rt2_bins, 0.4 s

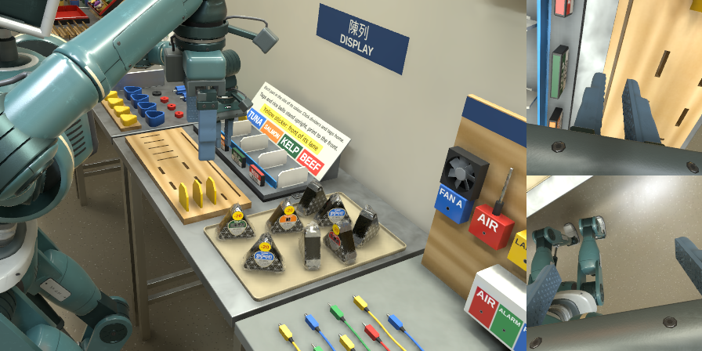R 324 -331 412, 0 0 -100, 0 -100 0, 110. L 463 210 118, 1 1 -100, -96 -26 -1, 18. Base. Camera 229 -979 725, 24 83 -50, 97 -25 7

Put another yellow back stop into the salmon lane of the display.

0 128 128 128 128 128 128 0 99 58 119 128 128 128 213 128 128 128
